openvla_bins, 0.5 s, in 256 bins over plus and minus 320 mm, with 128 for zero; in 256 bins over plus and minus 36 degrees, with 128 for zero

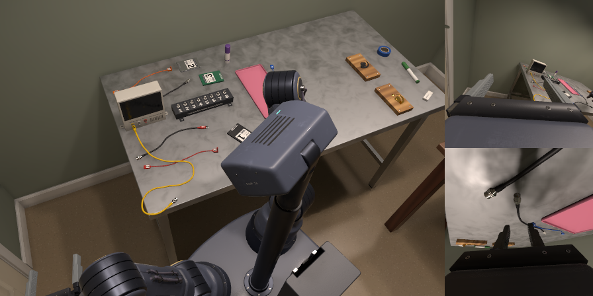R 336 -120 1467, 25 -5 97, -91 -34 22, 38. L -414 297 906, -23 -75 62, 93 -36 -8, 110. Base. Camera 1165, 3 -59 -81

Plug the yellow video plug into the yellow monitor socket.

129 129 135 129 129 127 71 128 128 128 128 128 128 255 128 128 128
